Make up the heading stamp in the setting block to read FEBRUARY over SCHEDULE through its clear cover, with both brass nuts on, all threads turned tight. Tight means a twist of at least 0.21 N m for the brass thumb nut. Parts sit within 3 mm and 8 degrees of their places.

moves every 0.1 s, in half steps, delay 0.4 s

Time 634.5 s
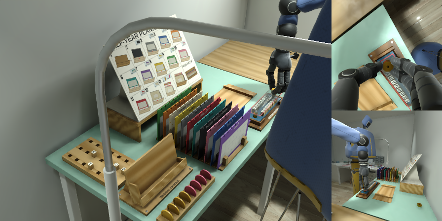C533 R620690589499600500529501404019t500478676i515520678m485520678e718560579

Rt500501500
Rt500499501i500502500m500502500
Rt500498501
hold
R499496497500494500500e496492501
R499496497500460500500t500499500i500501500
R499494497500424500500
R499492497500410500500
R498492495502408501500e497488501
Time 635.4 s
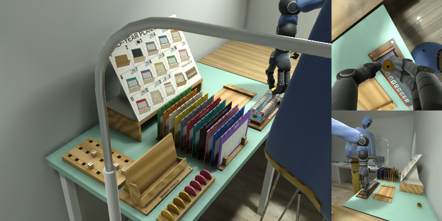C533 R620690589499600500529501404025t500476676i515523678m485523678e718560579

R498496495502408501500e495486502
R499496496500406500500
R499496496500406500500
R499496496502406501500e500490500
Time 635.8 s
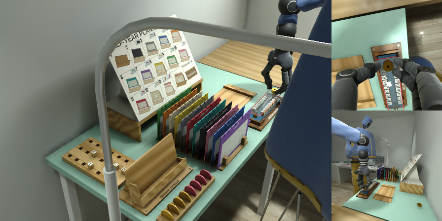C533 R620690589499600500571501429026t500475676i515524678m485524678e717558579

R500498494502408501500
R500496494500406500500
R499498496500406500500e497490501
R499498496500406500500t500503500i500496500m500496500
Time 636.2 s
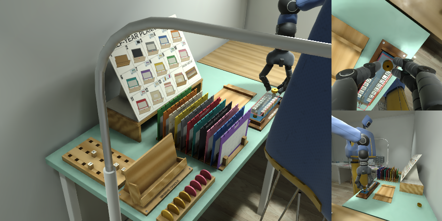C533 R619689588499600500600501503026t500475676i515524678m485524678e716555580

R499498496500408500500m500495500
R502502494500414500500t500504500i500496500
R501502496502448501500t500504500i500496500m500496500e503498499
R499500497500490500500t500499500i500500501m500499500
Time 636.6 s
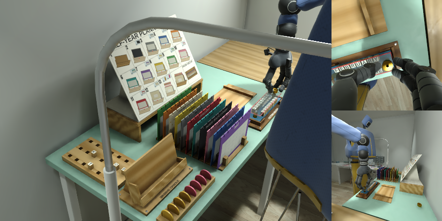C533 R619690588499600500578501562026t500475676i515524678m485524678e715553580

R498498499500538500500t500506498i500495498m500495498
R496498499500576500500t500514495i500489496m500489496e507510498
R498498499500592500500t500520492i500485494m500484494
R498498499500594500500
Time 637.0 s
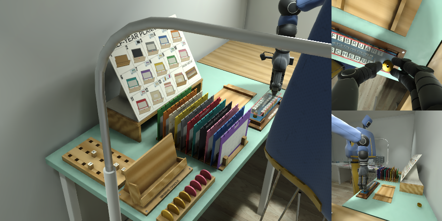C533 R620690587499600500531500595019t500478676i515520678m485519678e714551581

R498498499500594500500t500518492i500486495m500485495e510512497
R498496499500594500500t500517493i500487495m500486495
R498496499500594500500t500516493m500487495
R500498500500594500500t500516494i500488496
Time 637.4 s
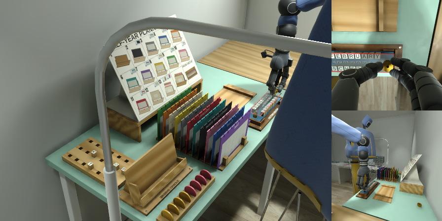C533 R619690587499600500571501571015t500481676i515517677m485517677e715553580

R500496500500594500500t500515494i500489496
R500496500501592498500m500488496
R500498500501592498500
R500498500500594500500t500514494
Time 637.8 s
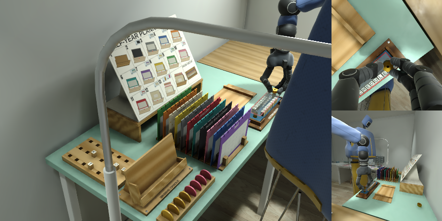C533 R619691588499600500600501505014t500481676i515517677m485517677e716556580

R501496498500594500500i500490497m500488496
R501496498500586500500t500510496i500492497m500491497e499492502
R501496498500554500500t500503499i500497499m500497499
Rt500499500i500501500m500501500
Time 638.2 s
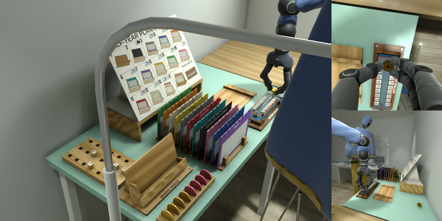C533 R619691588499600500578501438014t500481676i515518677m485517678e717560579

Rt500498500i500502500m500502500
Rt500497500i500503500m500503500
Ri500503500m500503500
R499496496500500500500t500498500
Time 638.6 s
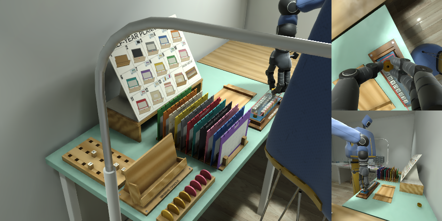C533 R620690589499600500530501405015t500481676i515518677m485518678e718559579

hold
R499498497i500501500m500502500
Rt500499500i500502500m500502500
Rm500502500
Rt500499500
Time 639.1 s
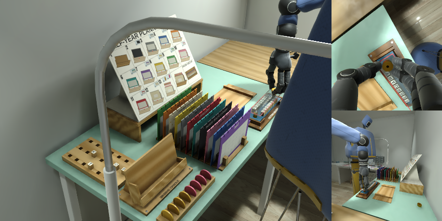C533 R620690589499600500529500404024t500476676i515522678m485522678e718560579

hold
R499496497500494500500t500499501
R499494497500464500500
R499492497500434500500
R499492497500420500500e497488501
R497494497502416501500e497488501
R497494497502416501500
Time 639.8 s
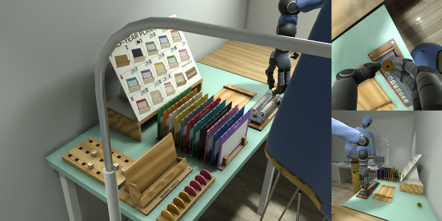C533 R620690589499600500534500406027t500475676i515524678m485524678e718560579

R499496496500418500500
R499496496500418500500e497490501
R499496496500418500500
R498496495502418501500
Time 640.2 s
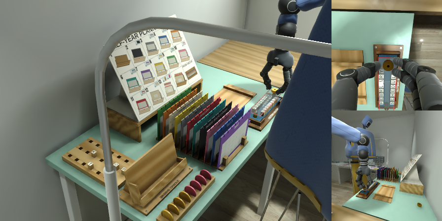C533 R619689589499600500583501444027t500475677i515524678m485524678e717557579

R500498494500418500500e497492501
R500498494500416500500
R499498496500418500500t500505500i500497501m500495500
R501500496500418500500t500506500i500496501e500494500
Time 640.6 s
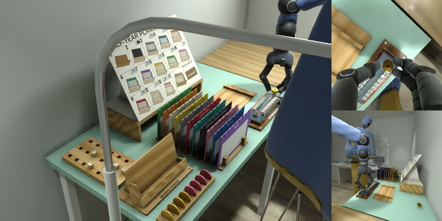C533 R619689588499600500600501504027t500475677i515524678m485524678e716555580

R499500496501422503500t500506500i500495500m500495500
R499500496501452503500t500502499i500499499m500499499
R501500496500490500500t500507497i500495498m500495498
R499500497498534499500t500512495i500492497m500491497
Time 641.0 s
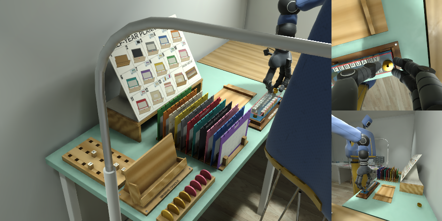C533 R620690588500600500578500563023t500477677i515523678m485522678e715554580

R498500499500568500500t500510496i500493498m500492498e503508499
R498498499501582498500t500511495i500492497m500491497
R498496499501584498500t500513495i500492497m500491497
R498498499500584500500t500514494i500491497m500489496e510512497
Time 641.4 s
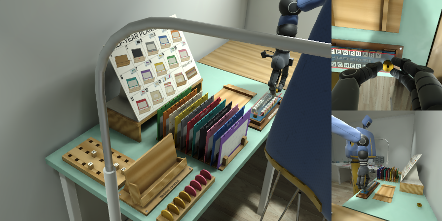C533 R619690587499600500565501576016t500481676i515519678m485519678e715554580

R500498500500584500500t500514494i500490497
R500498500500582500500t500515494m500488496
R500496500500584500500e508510496
R500496500500584500500
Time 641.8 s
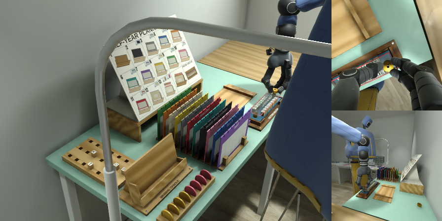C533 R619690588499600500595501530015t500481676i515518677m485518677e715555580

R501498498500582500500
R501498498500582500500
R501498498500582500500
R501498498500582500500e500504500
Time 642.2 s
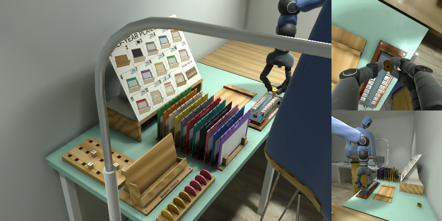C533 R619690588499600500591501459015t500481676i515518677m485518677e717557580

R501498498501578498500t500510496i500493497m500491497
R499498497500546500500t500504499i500497499m500497499
R499496497500514500500t500499500i500501500m500501500
R499496497500502500500t500498500i500502500m500502500
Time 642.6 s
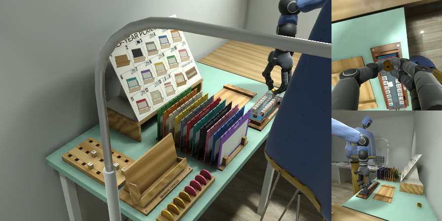C533 R620690589499600500555501417014t500481676i515518677m485518677e718560579

Rt500497500i500503500m500503500
Ri500503500m500503500
Rt500498500i500503500
hold
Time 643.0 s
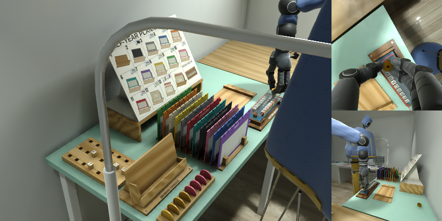C533 R620690589499600500529500404018t500479676i515519678m485520678e718560579

hold
Rt500499500m500501500
Rt500498500
Ri500501500
hold
R501496498500494500500m500501500
R499496496500464500500
R499494496500432500500e497492501
R497494497502420501500
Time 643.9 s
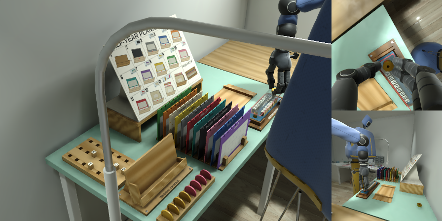C533 R620690589499600500529500404026t500475676i515523678m485523678e718560579

R497494497502418501500
R499496496500418500500e497488501
R499496496500418500500
R499496496502416501500
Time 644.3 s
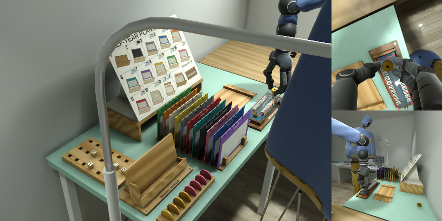C533 R620690589499600500554500416027t500475676i515524678m485524678e718559579

R499496496502418501500
R499496496500418500500e497490501
R499496496500416500500
R499496496500418500500
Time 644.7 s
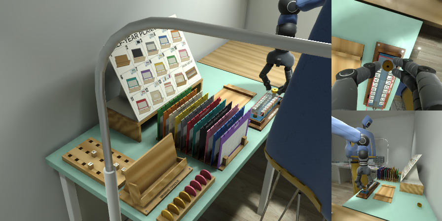C533 R620690588499600500593501464027t500475676i515524678m485524678e716556580

R500498494500418500500t500503500i500497500m500496500e500496500
R500500494500418500500t500504500i500496500
R499502496500424500500m500496500e495494502
R499502497500452500500t500501500i500496500m500496500
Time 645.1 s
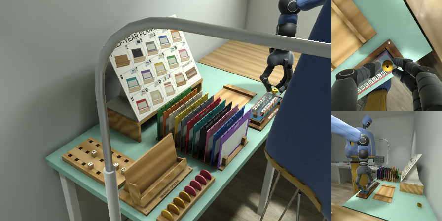C533 R620689588499600500596501528027t500475676i515524678m485524678e716554580

R499500497500490500500i500500501m500500501
R501500498500534500500t500507498i500496499m500496499
R501498498500568500500t500512496i500493497m500492497
R499498497500582500500t500512495i500492496m500490496e505512498
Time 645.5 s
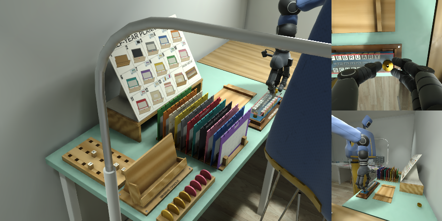C533 R620690587499600500562500579021t500478676i515521678m485521678e715553580

R498496499500584500500t500513495i500491497m500490496
R498496499500582500500t500515494i500490496m500488495
R500496500501582498500t500516493i500488496m500487495e503510499
R500496500501584498500t500518492i500487495m500485494
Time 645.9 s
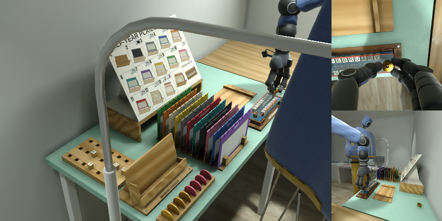C533 R620691588499600500576501565018t500479676i515519678m485520678e715554580

R500496500500584500500e508510496
R500496500500582500500t500518492i500487495
R500496500500582500500m500485494
R501496498500584500500e506508496
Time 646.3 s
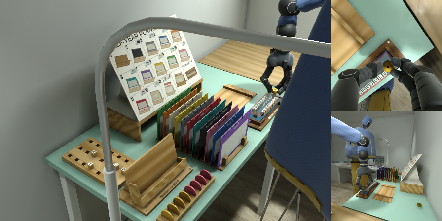C533 R619691588499600500600501498016t500480675i515518677m485519677e716557580

R501496498501582498500
R501496498501582498500
R501496498500576500500t500514495i500490497m500488496
R501494498500546500500t500505499i500497499m500496499
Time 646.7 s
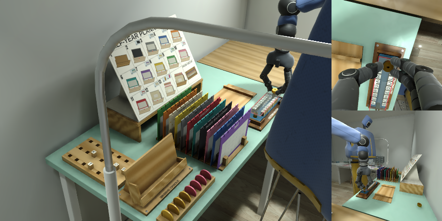C533 R620691588499600500583501445015t500481675i515518677m485519677e717559579

R499494497500516500500t500499500i500501500m500501500e502498501
Rt500498500i500502500m500502500
Rt500498499
Rm500501499
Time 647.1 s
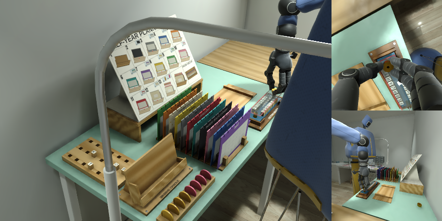C533 R620691589499600500535500406015t500481675i515518677m485519677e718560579

Ri500501499
hold
hold
hold
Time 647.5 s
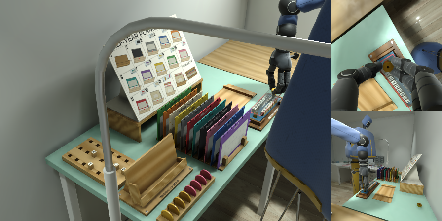C533 R620691589499600500528500404021t500478676i515520677m485521678e718560579

R499496497500464500500
R497494497500428500500
R498494495502418501500t500499501i500501501m500501501e497488501
R498494495502416501500
R498494495500418500500
R498496495500418500500t500499500m500501500
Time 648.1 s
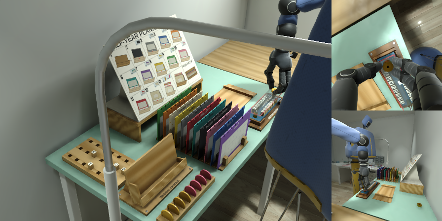C533 R620690589499600500546500411022t500478675i515521676m485522677e718560579

R499496497502418501500t500499500i500501500e500490500
R499496496502418501500m500501500
R499496496500418500500t500499501i500501501
R499498496500416500500i500501501e497490501
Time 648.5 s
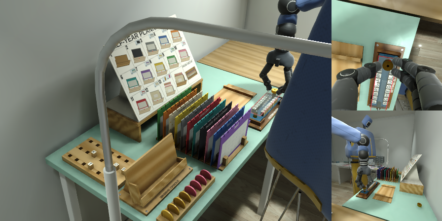C533 R619690588499600500590500457024t500477676i515522677m485523678e717557580

R499498496500416500500
R500496494500418500500t500504500i500496500m500496500
R500500494500418500500t500505500i500495500
R499502496499422502500t500505500i500495500m500496500e500492500
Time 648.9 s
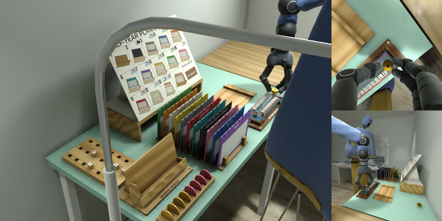C533 R619690588499600500598501520026t500475676i515524678m485523678e716556580

R499500497499454502500t500501500i500499500m500501500
R501500498500492500500t500508497i500494498m500495498
R499500497500534500500t500515493i500489495m500489496
R498498499501568498500t500519492i500486495m500486495
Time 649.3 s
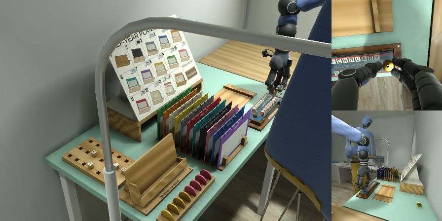C533 R619690587499600500567501575020t500478677i515521678m485521678e715554580

R500498500501582498500t500516494i500489496
R498496499500582500500t500518492i500487495m500486495e505508498
R498496499500582500500
R500496500500584500500
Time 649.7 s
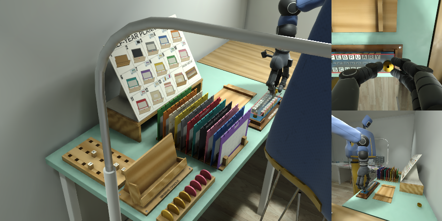C533 R619691587499600500571501571016t500481676i515518677m485519677e715553580

R500498500500584500500
R501496498501582498500e503510499
R501496498501582498500
R500498500500582500500e508508496
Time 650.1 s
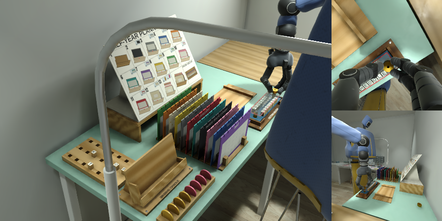C533 R619691588499600500599501514015t500481675i515518677m485519677e715555580

R500496500500582500500
R501496498500582500500
R501496498500584500500
R501496498500576500500t500513495i500490497m500490497e507508498
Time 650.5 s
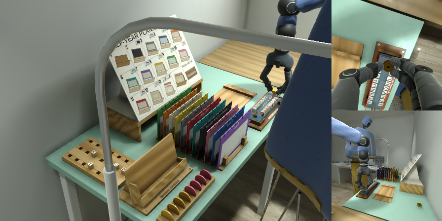C533 R620691588499600500587501451015t500482675i515518677m485519677e716558580

R499496497500546500500t500504499i500497499m500496499
Rt500499500i500501500m500501500
R499496497500502500500t500498500i500502500m500502500
Rt500497500i500503500m500503500
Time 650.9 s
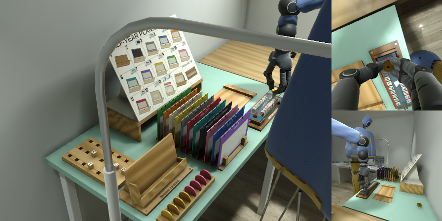C533 R620691589499600500541500409015t500482675i515518677m485519677e718560579

hold
hold
hold
hold
Rt500499500i500501500
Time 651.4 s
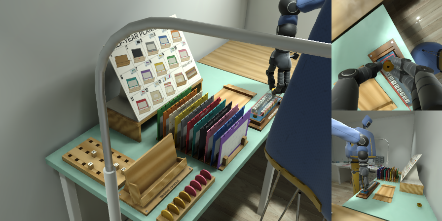C533 R620691589499600500529500404021t500478676i515521678m485522678e718560579

hold
Rt500499500i500501500
Rt500499500
R499496496501494498500
R499496496500464500500
R497494497502432501500m500501500e500494500
R498494495502418501500t500499500i500501500
R498494495500416500500e497492501
R499494497500416500500
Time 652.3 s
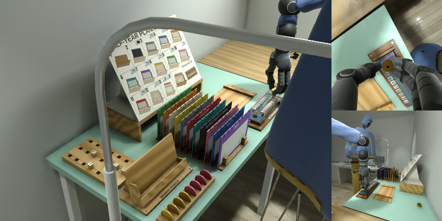C533 R620691588499600500535500406025t500476676i515523678m485523678e718560579

R499496496500418500500e497492501
R500496494500418500500
R498496495502416501500
R498498495502416501500e497490501
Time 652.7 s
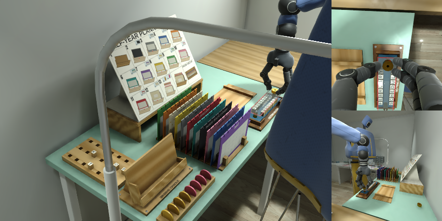C533 R619690588499600500583501445026t500475676i515524678m485523678e717558579

R499496496500416500500
R499496496500416500500
R499498496500416500500t500503500i500497500m500497500
R501500496500418500500t500504500i500496500m500496500e497492501
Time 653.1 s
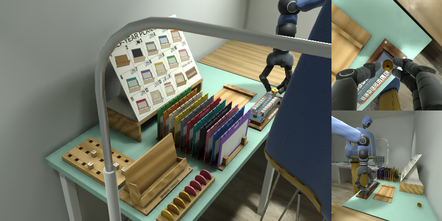C533 R619690588499600500600501506026t500475676i515524678m485523678e716557580

R501502496499424502500
R499500496499452502500t500504500i500496500m500496500
R501500496500490500500t500502499i500498499m500498499
R499498497500534500500t500509497i500493498m500493498
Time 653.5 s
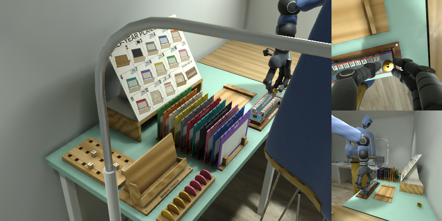C533 R619690587500600500576500566024t500476676i515523678m485522678e715554580

R498498499500568500500t500513494i500490496m500490496e505508498
R498498499501582498500t500513495
R498496499501584498500t500515494i500490496m500489496
R498496499500586500500t500516493i500488495m500488495e505512498
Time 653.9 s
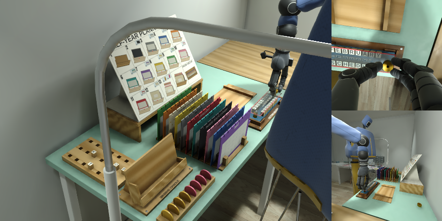C533 R620691587499600500558501582018t500479676i515519677m485520678e715553580

R498498499500584500500t500517492m500487495
R498496499500584500500t500518492i500486495m500486495
R501496498500584500500
R501496498500584500500
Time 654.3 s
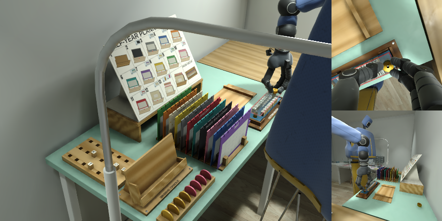C533 R619691588499600500595501532014t500481675i515518677m485518677e715556580

R500496500500584500500
R500496500501584498500
R501496498501584498500
R501496498500584500500e502496501
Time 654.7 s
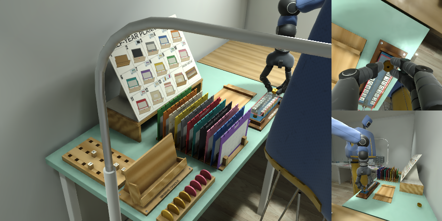C533 R619691588499600500595501468014t500482675i515518677m485518677e717558580

R501498496500578500500t500513495i500490496m500489496
R501496498500548500500t500505499i500497499m500496499
R501496498500516500500t500499500i500501500m500501500
R499496497t500498500i500502500m500502500
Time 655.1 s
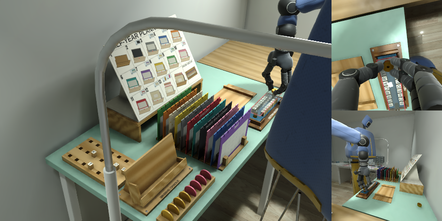C533 R620691588499600500548500412014t500482675i515518677m485518677e718560579

Rt500498500i500503500m500503500
Ri500502500
hold
hold
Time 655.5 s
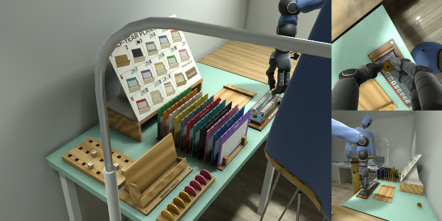C533 R620691588499600500528500404018t500479676i515519677m485520677e718561579

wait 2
R499496497500464500500
R499494497500426500500e497490501
R499492497500414500500
R498492495502416501500
R498494495502416501500t500500499e500492500
R499496496500416500500
